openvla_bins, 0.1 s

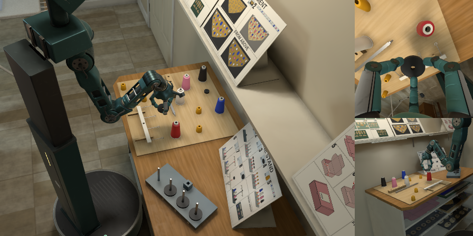R -69 -53 1784, -4 65 76, -74 49 -46, 50, tips 0 -34 152, 28 16 151, -30 17 152. Base. Camera 1440, 4 -67 -74

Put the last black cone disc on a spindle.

131 139 115 127 136 136 61 128 128 128 128 128 128 128 128 128 128 128 128
